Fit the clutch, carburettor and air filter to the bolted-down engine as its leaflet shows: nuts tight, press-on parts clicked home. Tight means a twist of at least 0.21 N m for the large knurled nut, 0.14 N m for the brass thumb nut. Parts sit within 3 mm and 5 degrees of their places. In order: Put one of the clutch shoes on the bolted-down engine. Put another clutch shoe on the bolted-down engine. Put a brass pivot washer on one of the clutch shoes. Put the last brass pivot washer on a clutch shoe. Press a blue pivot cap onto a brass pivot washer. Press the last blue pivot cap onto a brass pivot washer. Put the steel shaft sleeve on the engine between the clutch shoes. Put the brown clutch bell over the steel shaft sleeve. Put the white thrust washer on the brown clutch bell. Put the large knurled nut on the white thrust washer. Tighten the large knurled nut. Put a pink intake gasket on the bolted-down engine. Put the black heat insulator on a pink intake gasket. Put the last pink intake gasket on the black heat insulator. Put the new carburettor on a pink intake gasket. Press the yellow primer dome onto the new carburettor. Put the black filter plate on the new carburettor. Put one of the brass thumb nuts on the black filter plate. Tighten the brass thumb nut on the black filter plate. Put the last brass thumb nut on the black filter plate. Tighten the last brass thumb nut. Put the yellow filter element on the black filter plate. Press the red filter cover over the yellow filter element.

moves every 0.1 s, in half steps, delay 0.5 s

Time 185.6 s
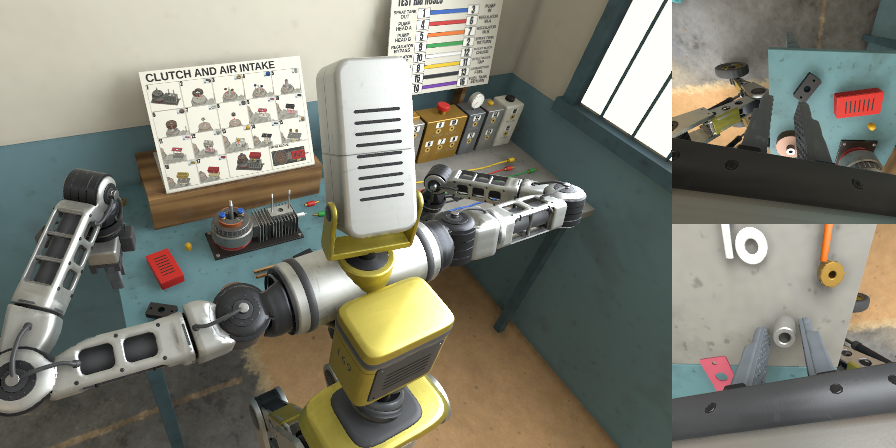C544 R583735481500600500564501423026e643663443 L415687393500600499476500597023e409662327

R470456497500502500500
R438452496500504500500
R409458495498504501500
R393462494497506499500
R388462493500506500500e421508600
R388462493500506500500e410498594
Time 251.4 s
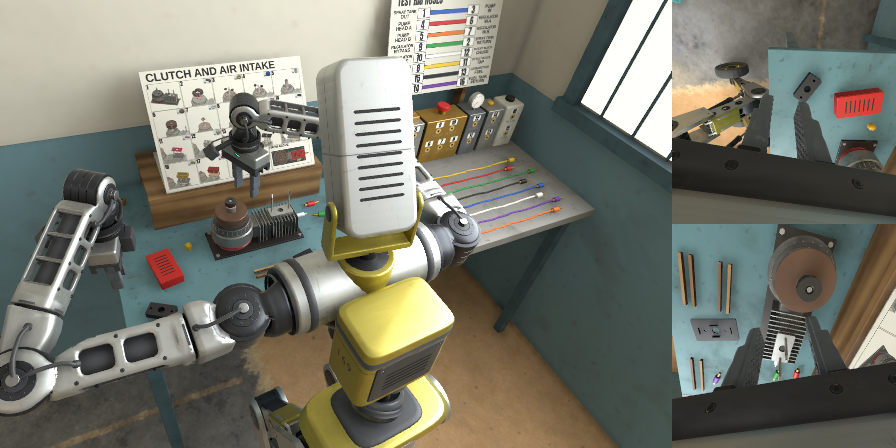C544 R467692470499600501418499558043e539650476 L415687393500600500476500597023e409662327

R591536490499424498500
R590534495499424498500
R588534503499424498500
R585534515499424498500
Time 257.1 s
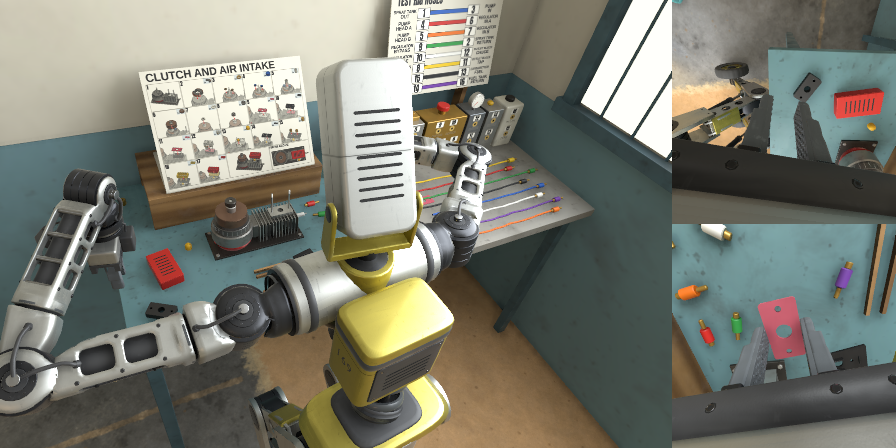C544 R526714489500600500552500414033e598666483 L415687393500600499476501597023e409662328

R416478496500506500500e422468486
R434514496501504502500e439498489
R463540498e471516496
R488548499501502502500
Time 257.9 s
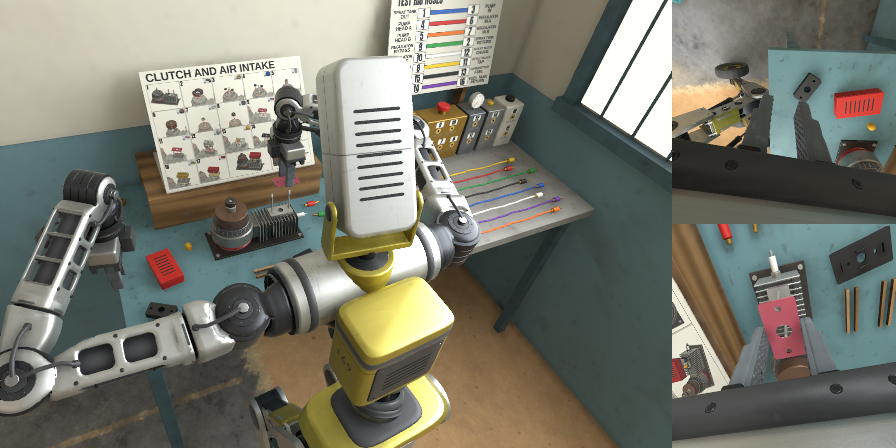C544 R487695486501600500543499409033e557653484 L415687393500600499476500597023e409662327

hold
hold
R503502501
hold
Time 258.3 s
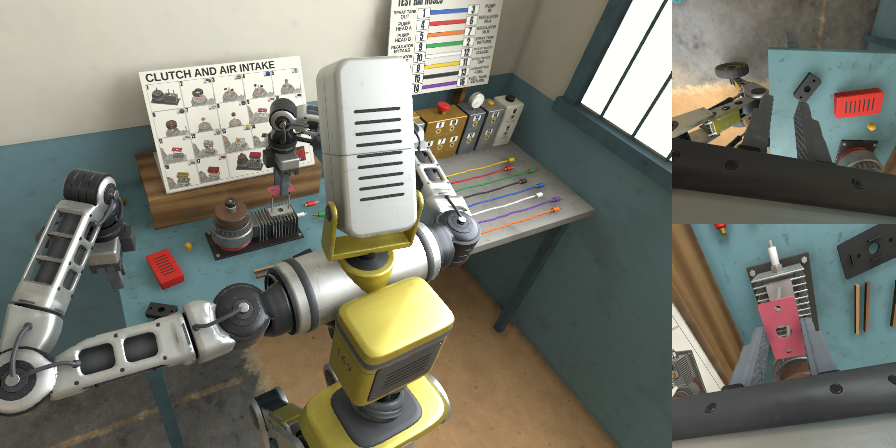C544 R485702486500600500542500409033e557656484 L415687393500600499476500597023e409662327

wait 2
R500502500
R497506499
R497510499
R497510499
R500510500
R500510500
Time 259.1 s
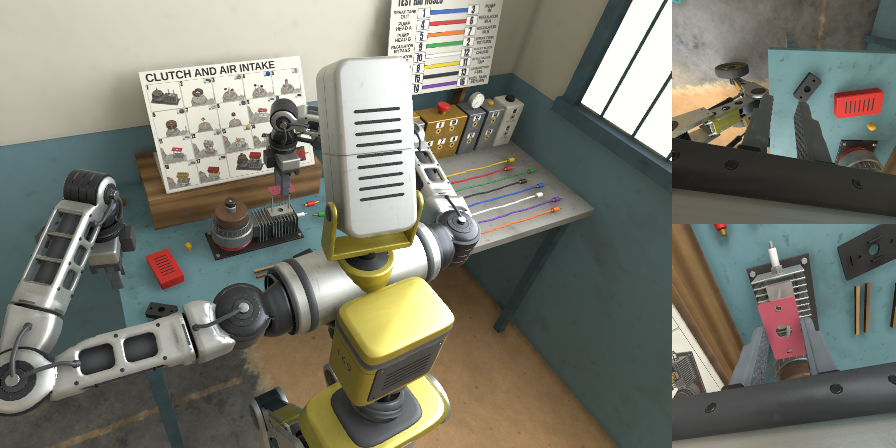C544 R485702486500600500542500409033e557656484 L415687393500600499476500597023e409662327

R500512500
R500512500
R500510500
R500510500
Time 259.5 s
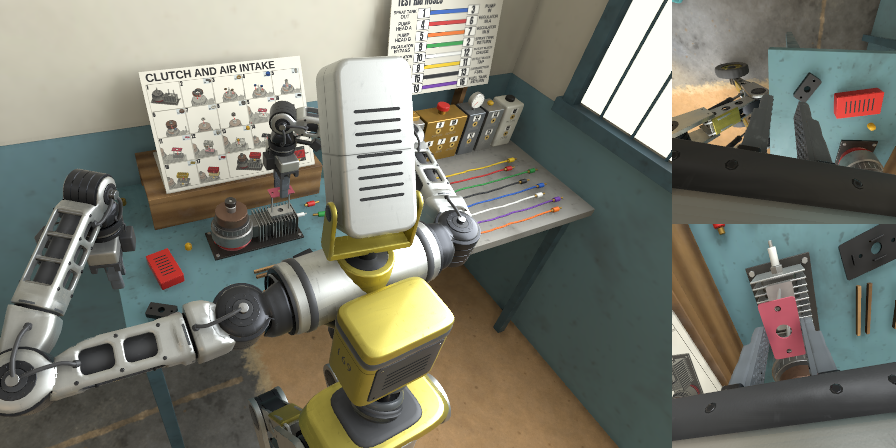C544 R485704486500600500542500409033e557657484 L415687393500600499476500597023e409662327

R500510500
R500512500
R500512500
R500510500
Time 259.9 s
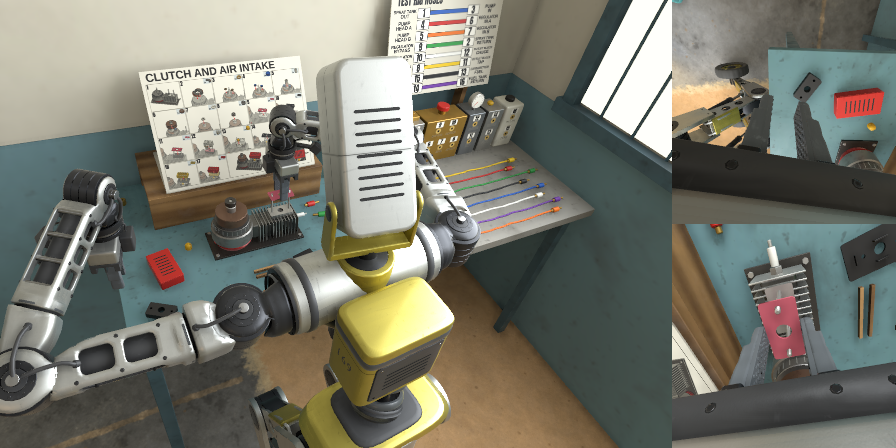C544 R485706486500600500542500409033e557658485 L415687393500600499476500597023e409662327

R500510500
R500510500
R500510500
R500512500
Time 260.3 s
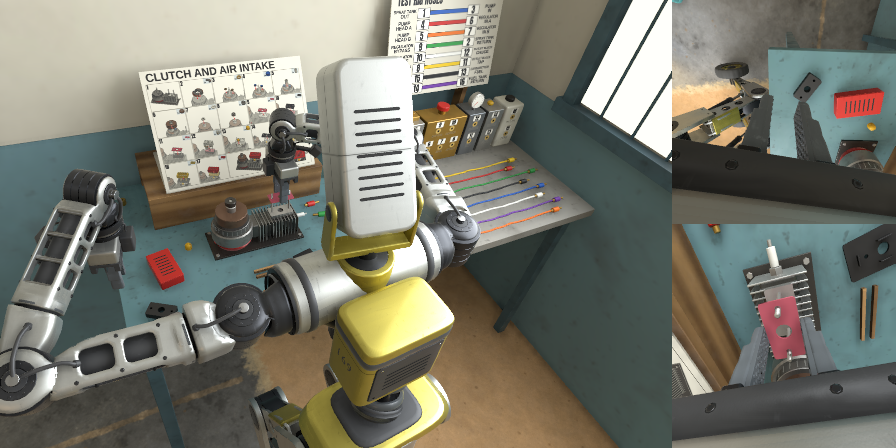C544 R485708486500600500542500409033e557659485 L415687393500600499476500597023e409662327

R500512500
R500510500
R500510500
R500510500
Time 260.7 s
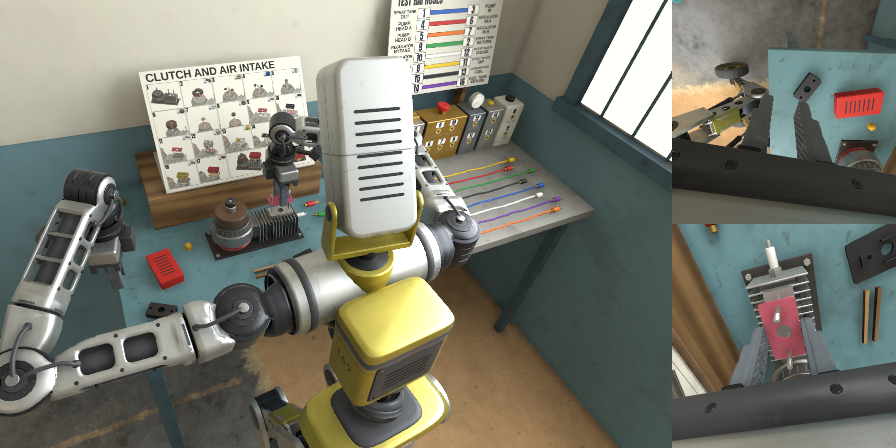C544 R485710486500600500542500409033e557661485 L415687393500600499476500597023e409662327

R500510500
R500512500
R500512500
R500510500
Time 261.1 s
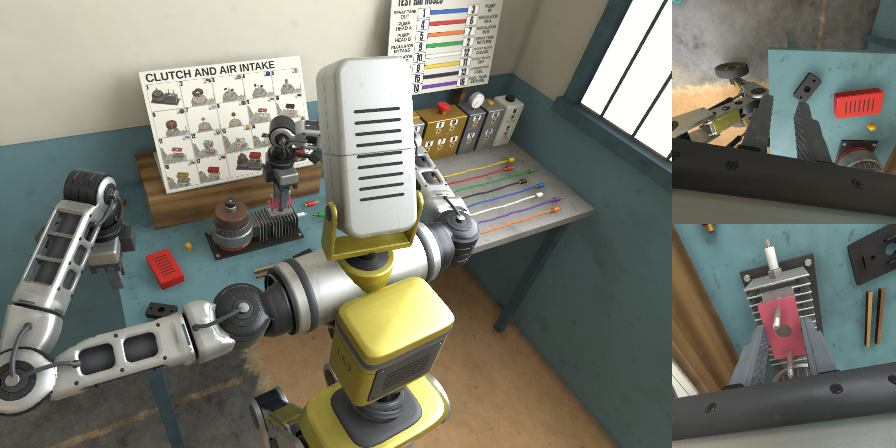C544 R485713486500600500542500409033e557662485 L415687393500600499476500597023e409662327

R500510500
R500512500
R500512500
R500510500
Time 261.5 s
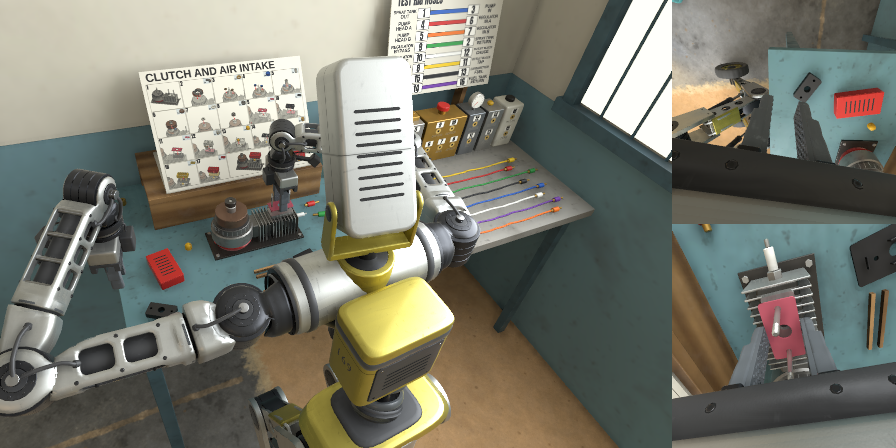C544 R485716486500600500542500409033e557663485 L415687393500600499476500597023e409662327

R500508500
hold
hold
R500502500500500500514
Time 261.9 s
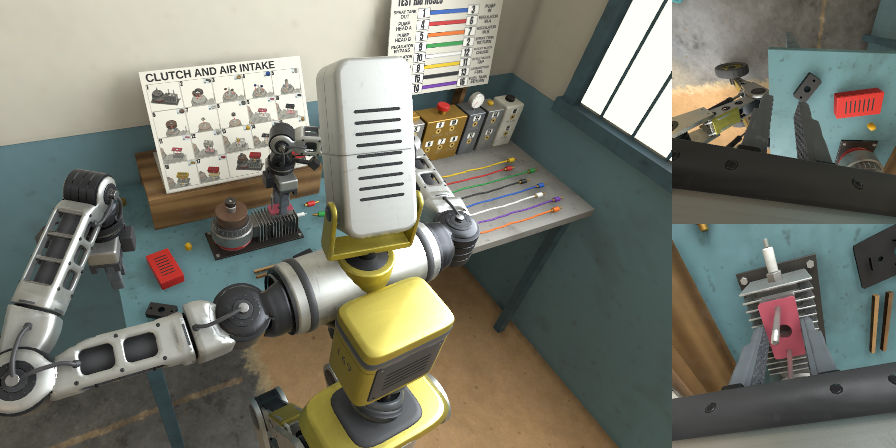C544 R485718486500600500542500409033e557664485 L415687393500600499476500597023e409662327

R500502500500500500509
hold
hold
R500486500 L503502505500504500500
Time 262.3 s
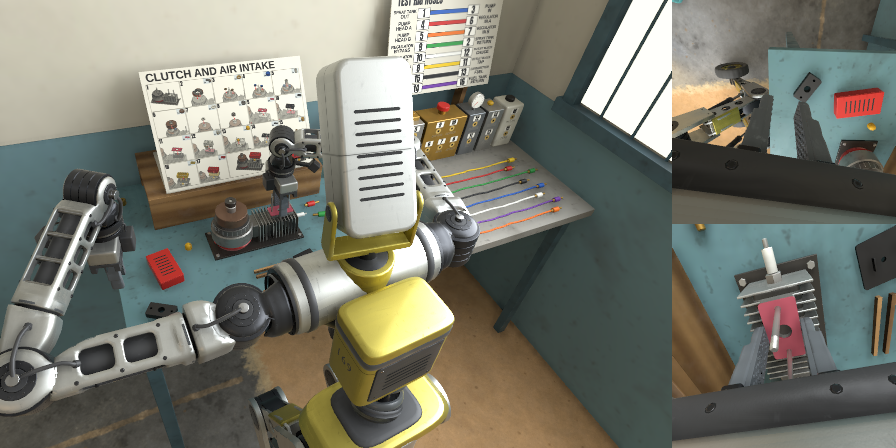C544 R485719486500600500542500409033e557665485 L415687393500600500476500597023e409662327

R500462500 L508508516500508500500
R504434500 L513534527500514500520
R511414499499498498500 L515572537500520500500
R535414499499496498500 L517598541500524500500
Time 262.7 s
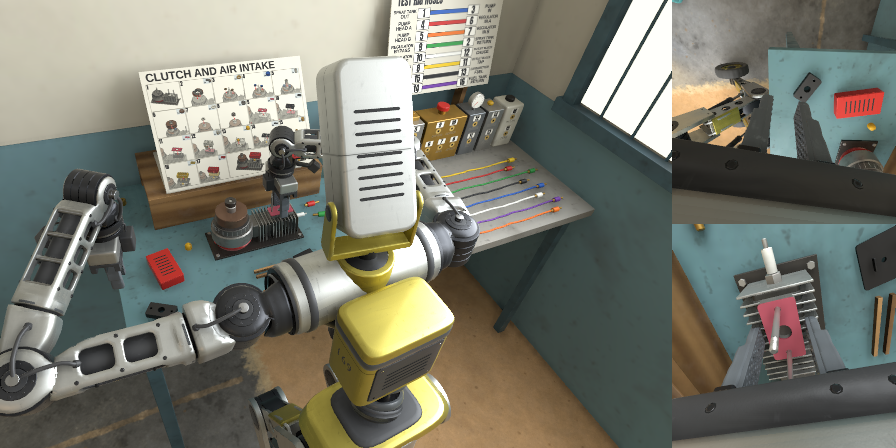C544 R485720486500600500542500409042e557665485 L415687393500600499476501597023e409662327

R572436499500492500500 L518606542502524499500
R602460496500490500500 L521606543503524501500
R613476495500490500500 L521606543503524501500e488504541
R613484495499488498500 L515594535502520499500e490504540
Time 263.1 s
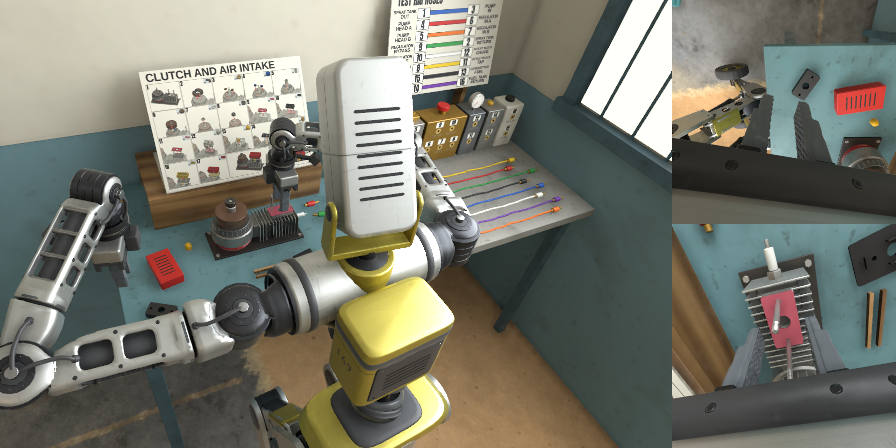C544 R485712486500600500542500409042e558661485 L417690396500600499482501598025e409661329

R615488496497488499500 L509576523500512500500e492508530
R617488495497488499500 L505550511501506502500e495508518
R616486493499488498500 L503520505e498502505
R616486493499488498500
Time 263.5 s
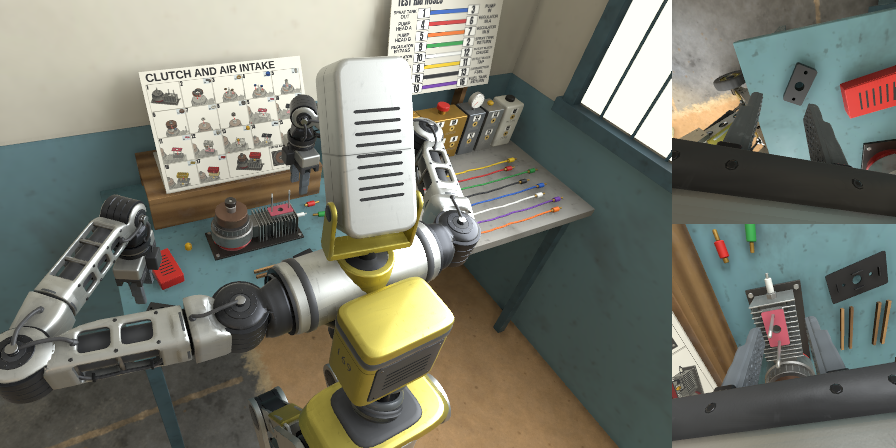C544 R496698486500600500546500411042e571655486 L420710404500600499498501600043e406663335

R615486496499488498500
R615486496499488498500
R615486496499488498500
R615488494499490498500
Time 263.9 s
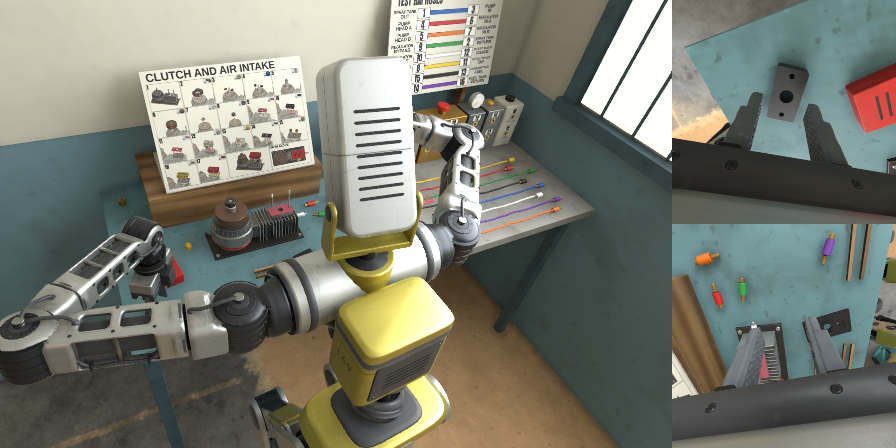C544 R525694485500600500554500416042e595656484 L423730411500600499511501599043e404664342

R611488496500490500500
R598488496500490500500
R576490497499492498500
R548494499499494498500
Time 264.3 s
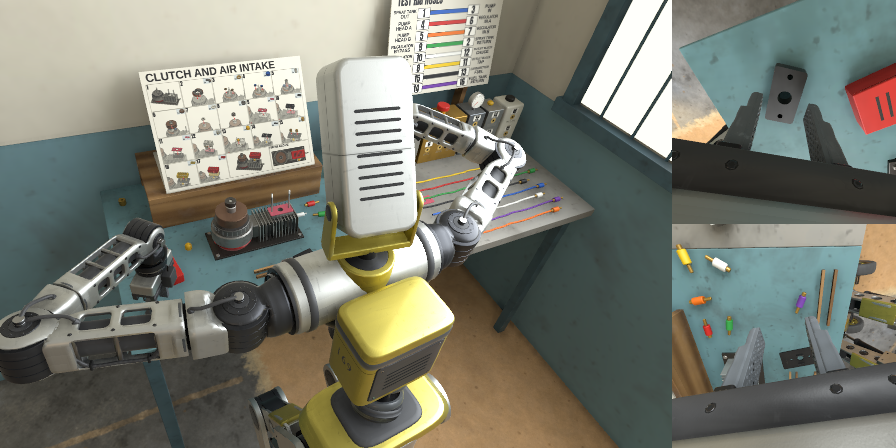C544 R550690484500600500561500421042e618658473 L423730411499600500511500599043e404664342

R520498499
hold
hold
L500514500
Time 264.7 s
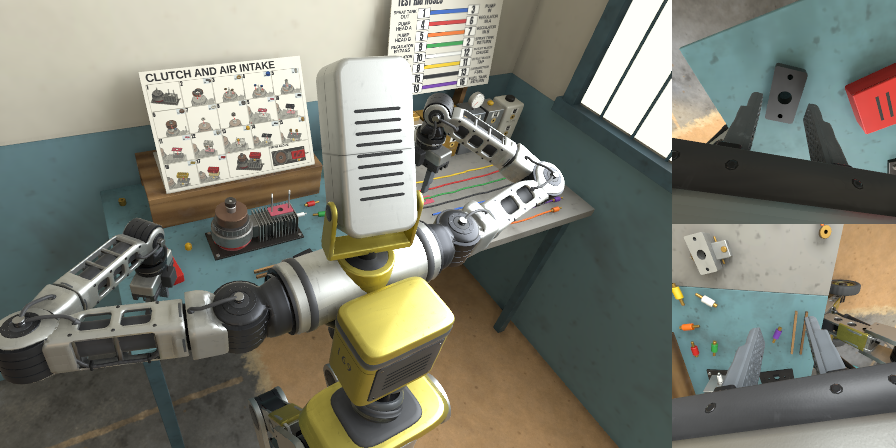C544 R571688483499600500567501425042e635661456 L423730411499600500511500599043e404664342

L500530500499500498500
L500536500
L499532503
L498520501
